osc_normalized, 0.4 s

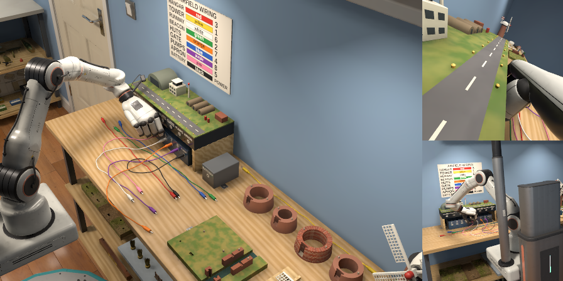R 652 156 36, 24 -20 -95, -1 -98 21, 0, tips 22 54 154, 26 78 157, 9 64 89, -14 61 80, -32 59 72. Base. Camera -134 -1266 1181, 48 65 -59, 80 -60 0

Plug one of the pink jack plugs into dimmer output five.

[-0.041, -0.001, 0.001, 0.000, 0.000, 0.000, 1.00, -0.035, -0.120, 0.061, -0.025, 0.121, 0.071, 0.000, 0.000, 0.000, 0.000, 0.000, 0.000, 0.000, 0.000, 0.000, 0.002, 0.000, 0.000]
